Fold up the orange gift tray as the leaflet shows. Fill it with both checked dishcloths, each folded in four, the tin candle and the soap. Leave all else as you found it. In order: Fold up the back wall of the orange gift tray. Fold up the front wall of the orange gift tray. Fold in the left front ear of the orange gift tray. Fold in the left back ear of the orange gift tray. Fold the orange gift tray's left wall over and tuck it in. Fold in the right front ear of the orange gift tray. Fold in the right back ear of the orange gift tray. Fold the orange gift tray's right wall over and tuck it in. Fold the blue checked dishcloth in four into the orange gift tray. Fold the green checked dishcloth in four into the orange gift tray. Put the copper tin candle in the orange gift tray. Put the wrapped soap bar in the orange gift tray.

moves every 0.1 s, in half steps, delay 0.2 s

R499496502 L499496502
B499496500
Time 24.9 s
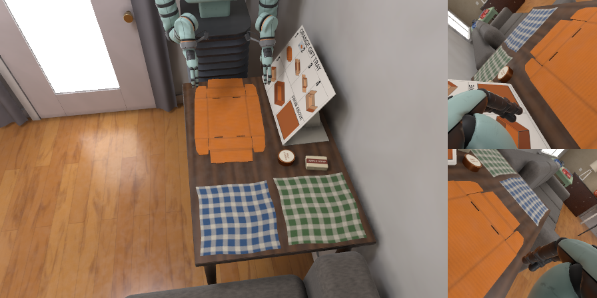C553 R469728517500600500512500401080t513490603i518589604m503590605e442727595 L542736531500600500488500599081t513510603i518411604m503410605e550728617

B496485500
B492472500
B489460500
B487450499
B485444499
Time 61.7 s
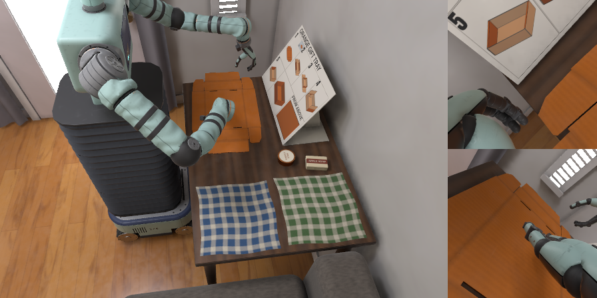C553 R497760484500600500510500600024t550586563i522621582m504624590e470694396 L521753564459591494410459489051t513492605i518430605m503429605e446702582

Ri500500499 Lt500511500i497488500m501527483
Rt499500501 Lt500516499i496485498m501532467
Lt500515499i496487498m501523463
Lm500510474
Lm501502488
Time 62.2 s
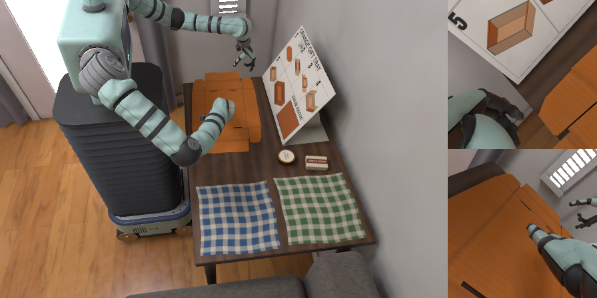C553 R497760484500600500510500600024t547587563i522620582m504629586e470694396 L521753564459591494410459489055t513505605i515416605m504459582e446702582

Rt500500499 Lm501501495
hold
R497500501496498498500 Lm500500499
R498502504493496492500
R501504507489496486500
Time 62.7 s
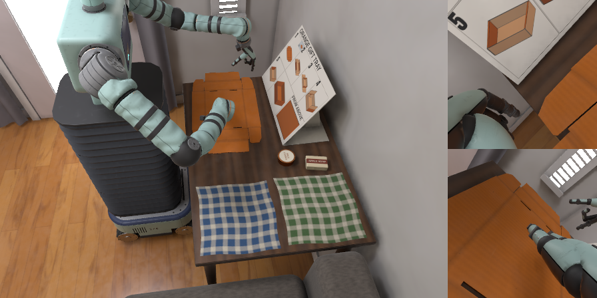C553 R497760484500600500510500600024t546587562i522620581m504629586e470694396 L521753564459591494410459489061t513511603i513411604m505464562e446702582

R500504509486496482500
R499506511486496482500
R502506510486496482500
R500506509485496484500
R499506506487496485500
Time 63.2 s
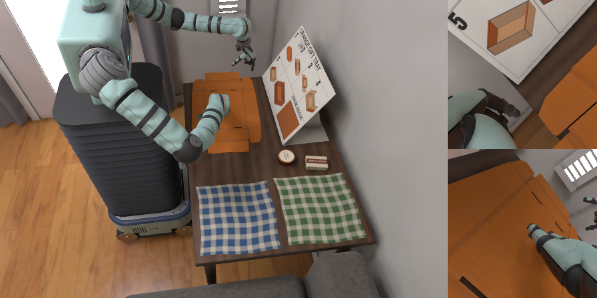C553 R498762486514598489506510599024t546587562i522620581m504629586e471695400 L521753564459591494410459489061t513511603i513411604m505464562e446702582

R500504504492498489500
hold
R497498501
hold
hold
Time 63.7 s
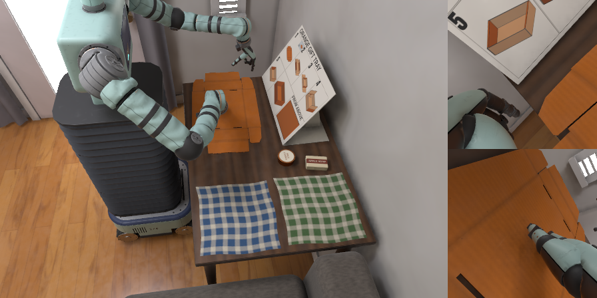C553 R498763487523596482506518598024t546587562i522620581m504629586e471697404 L521753564459591494410459489061t513511603i513411604m505464562e446702582

hold
R498500499
R498502499
R498502499
R498500499
R498500499
R498500499
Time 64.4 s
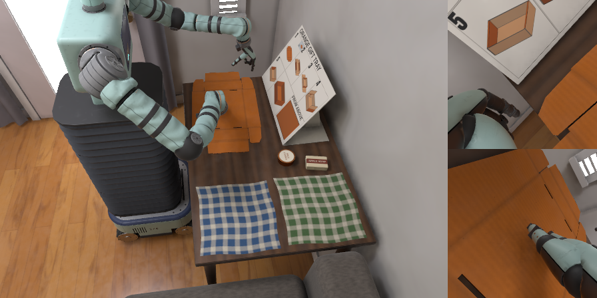C553 R498764487523596482506518598025t546587562i522620581m504629585e471698404 L521753564459591494410459489061t513511603i513411604m505464562e446702582

hold
R498498499498498499500i500500501
Rm500499501
Ri500500501
R498500499i500499501
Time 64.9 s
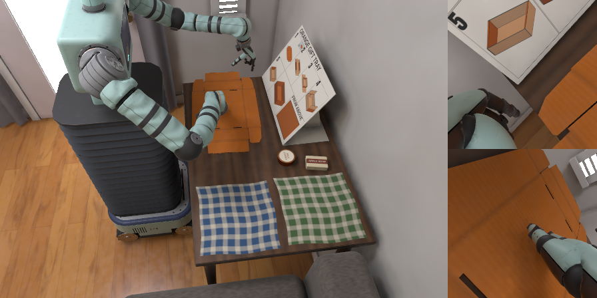C553 R498765487523596482505518598025t546587562i522621581m503629585e471698404 L521753564459591494410459489061t513511603i513411604m505464562e446702582

R498502499i500498502
R498502504m501499502
R496504509i501500500
R493504515i501501499m502499502
R493504521i502501498
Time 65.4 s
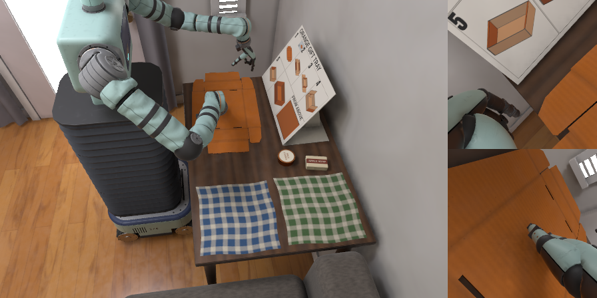C553 R498765487523596482505517598025t546587562i522620582m503629585e470698404 L521753564459591494410459489061t513511603i513411604m505464562e446702582

R491502524i502501498m503498503
R491504524m503496504
R490504526i501499500
R490504526i500499501m504497503
R489504528496500500500m504498502
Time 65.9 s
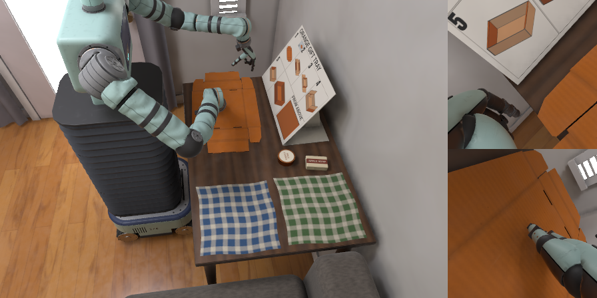C553 R497765493523596483505516599026t546587562i523622579m502630585e470700409 L521753564459591494410459489061t513511603i513411604m505464562e446702582

R489504528i500499501m505499502
R491504529i500501500m505498502
R491504529
R489504528i500499502m505496504
R490504526i499497504
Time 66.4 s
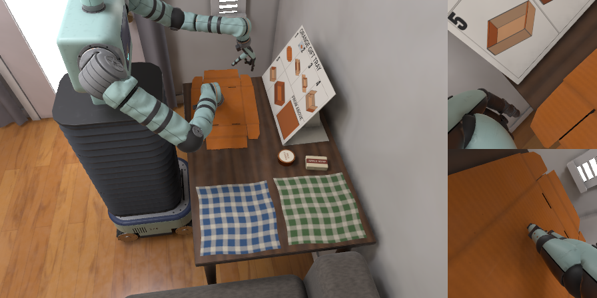C553 R494766501523596483506516599027t546587562i523623579m503631583e471702415 L521753564459591494410459489061t513511603i513411604m505464562e446702582

R490504526i499496504
R491506524
R492506523m505496505
R490506522
R491506520m505495505
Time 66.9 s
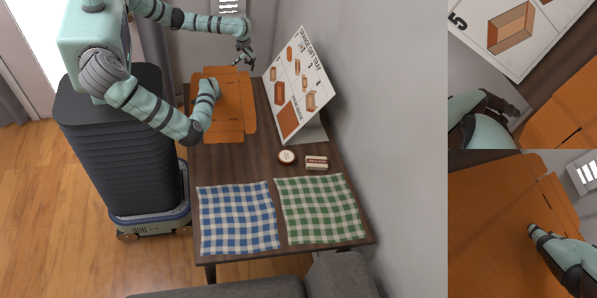C553 R492766508523596484506515599026t546587562i523622580m503630584e470703422 L521753564459591494410459489061t513511603i513411604m505464562e446702582

R492506518m505495506
R494506513i500497504
Ri501497504m505495505
Rm505495505
Ri502498502
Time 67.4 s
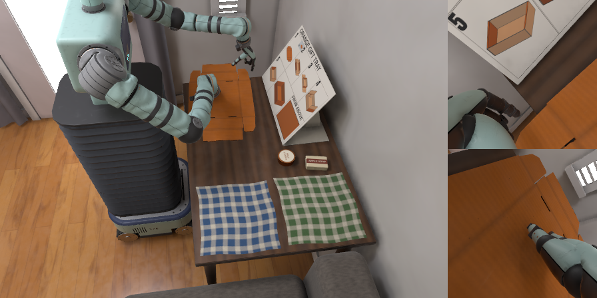C553 R491766513523596484506515599025t546587562i521620582m503630585e470704426 L521753564459591494410459489061t513511603i513411604m505464562e446702582

Rm505495505
hold
Ri503499501
R498498495
R501480487487498500500
R502472481487498500500
R504482473i500501500
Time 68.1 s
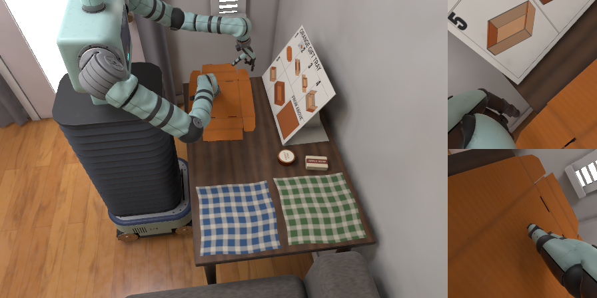C553 R491765512523596483506516599024t546587562i523620582m506628586e470704426 L521753564459591494410459489061t513511603i513411604m505464562e446702582

R503492461i499501499m497503497
R502496453m496504496
R504496444i499501499m496504496
R507496437i499501499
R506498430
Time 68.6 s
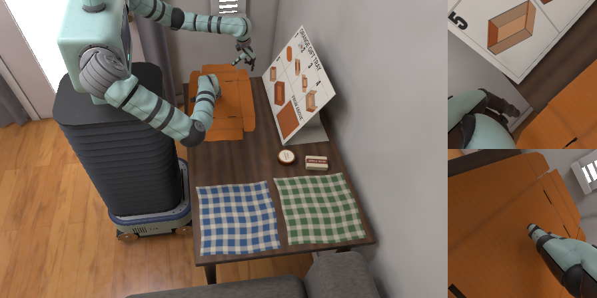C553 R492762503523595479505520598024t546587562i523620582m505627587e472701420 L521753564459591494410459489061t513511603i513411604m505464562e445702582

R506498421
R507498415
R508498411
R508498411
R508498411
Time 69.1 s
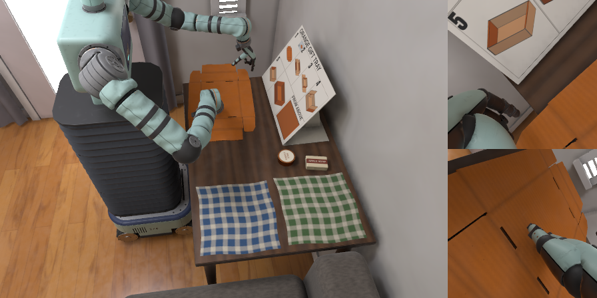C553 R494761484524595479505520598025t546587562i522621581m504628586e469697401 L521753564459591494410459489061t513511603i513411604m505464562e446702582

R506498410
R507498413
R507498419
R506498426
R504498434
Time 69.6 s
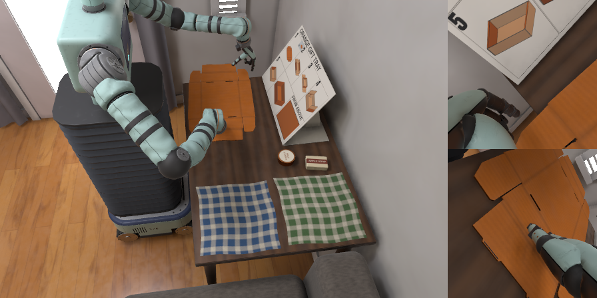C553 R497761457523595479505520598025t546587562i522621581m504628586e463688382 L521753564459591494410459489061t513511603i513411604m505464562e446702582

R504500440
R502506448
R501516456
R499516469
R498506486
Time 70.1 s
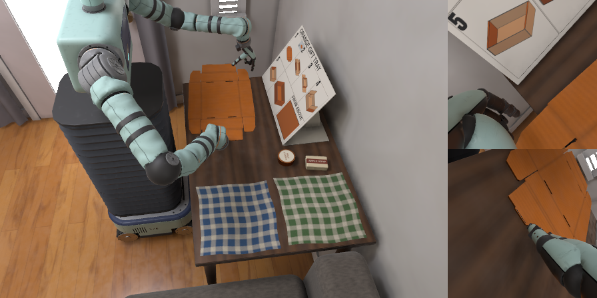C553 R499763441523595479505520598025t546587562i522621581m504628586e458680373 L521753564459591494410459489061t513511603i513411604m505464562e446702582

R499500497
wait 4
R497498501m500499501
hold
hold
R498498508m500499501
R497498516
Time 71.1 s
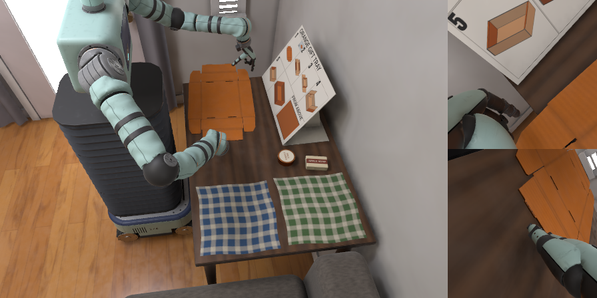C553 R499765438523595479505520598025t546587562i522621581m504629585e457679371 L521753564459591494410459489061t513511603i513411604m505464562e446702582

R495498520m500499501
R496498522m501499502
R495498524
R494498526m501500501
R496498527m501500500
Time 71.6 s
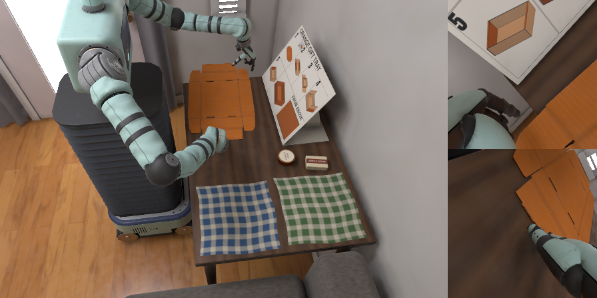C553 R498765442523595479505520598025t546587562i522621581m503628586e458681373 L521753564459591494410459489061t513511603i513411604m505464562e446702582

R497498525m501498502
R495498524m501496504
R496498522m501500499
R497500521497500501500m502502497
R497500516m503503496
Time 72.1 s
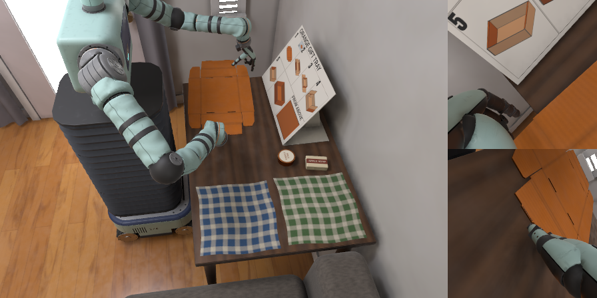C553 R498764449523595480505520598024t546587562i522621581m503626589e460685376 L521753564459591494410459489061t513511603i513411604m505464562e446702582

R498500510m503503496
Rm503502496
Rm503502496
Rm503502496
R497498501m503502496 Lt500499500i500501500
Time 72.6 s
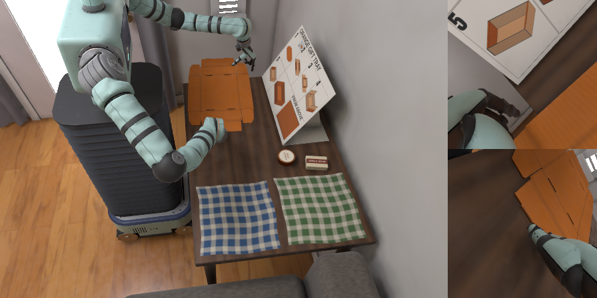C553 R497764452523595479505520598024t546587562i522621581m503627588e461686379 L521753564459591494410459489061t513511603i513411604m505464562e446702582

R497484507m502502495 L500498500502500501500
R498472514 L502498501t500498501i500502501
R496478522m499501498 L504498502499502502500
R495488531m498500500 L504498502t500498501i500502501
R497494540m498499502 L504498502499502502500
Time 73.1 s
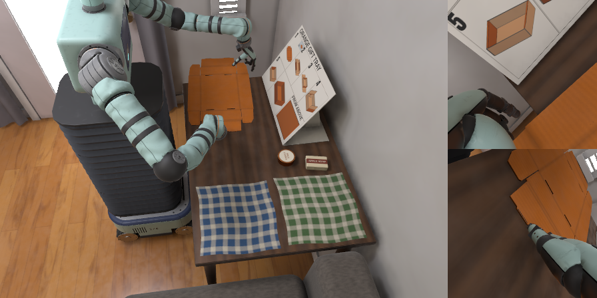C553 R497762454523595479505521598025t546587562i522621581m505629585e462686379 L521753564458591495410458489059t513510603i513412604m505464562e446701581

R496496551503498499500m499499502 L504498502501502503500t500497501i500502501
R494498559 L502500501t500495501i500503501
R495498568 L499502502502502501500t500489502i500509502m500500498
R494496574 L499502502499504502500t500498501i500503501m500499500
R493494581 L500502500499504502500t500491502i500510502m500500498
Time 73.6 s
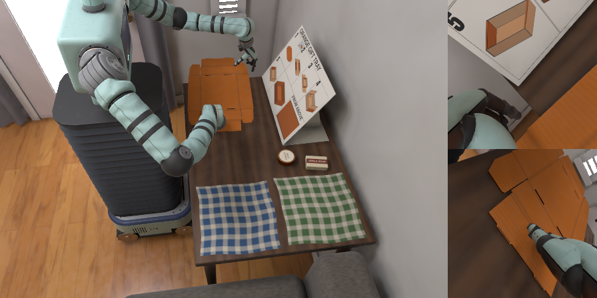C553 R496761464523595480504520598025t546587562i522621581m504629585e465690387 L522754564456590495411456491056t513507604i513414605m505464562e448700580

R494496583502498501500 L500504500t500503499i500498499m500500501
R495496586 L500506500501502503500t500498500i500502500
R494498583503498499500 L500506500501504503500t500489501i500510501m500500499
R495496582 L498506499t500502498i500499497m500500501
R494496574 L497506501499502502500t500501497i500499497
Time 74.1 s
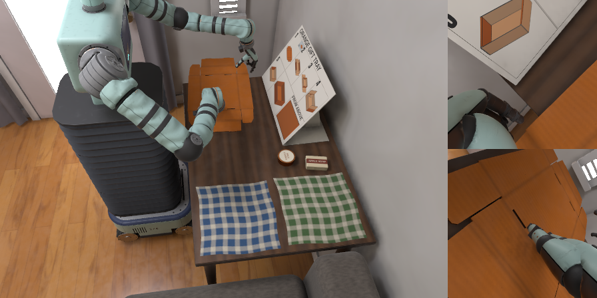C553 R495760488523595480503520598025t546587562i522621581m504629586e471697405 L523756565454589497411454493045t513500606i513421606m505463562e450700579

R495496568 L497508501499502502500t500499500i500501500m500500499
R495500562503498499500 L496510498t500505498i500496497m500500501
R496502556 L495516497t500500498i500500499m501500500
R496508547 L495520497t500490500i500509499m500500499
R496512538 L495518497t500502499i500498498m500500501
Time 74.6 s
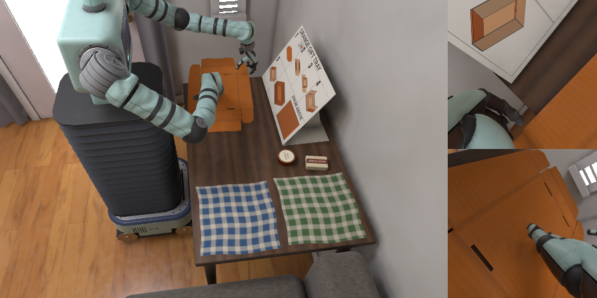C553 R494761509523596481502519598025t546587562i522621581m504629586e473700423 L523759565453588498412453495040t513497605i513425606m505463561e451700578

R497508521 L496510498t500499501i500501500m499500500
Lt501493500i501506500m500500498
Lt500504498i500496499m500500501
Lt500501500i500500499m501500500
Lt500496500i500505499m500500499
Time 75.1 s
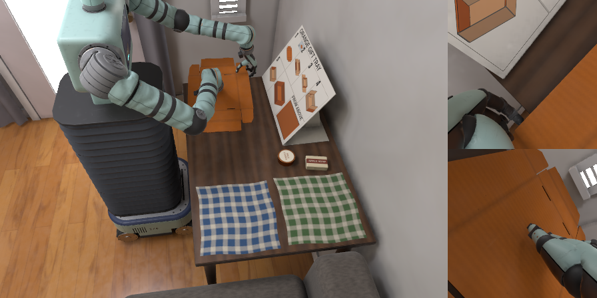C553 R494764517523596482502518598025t546587562i522621581m504629586e473701432 L522763565453588498412453495037t513495604i513427604m505463562e450701577

Lt500487500i501514499m500500497
L496494498t500489500i500510499
Lt500495500i500504500m500500497
R497496496 Lt500501500i500498500m500500497
Lt497515497i499481499m500500503
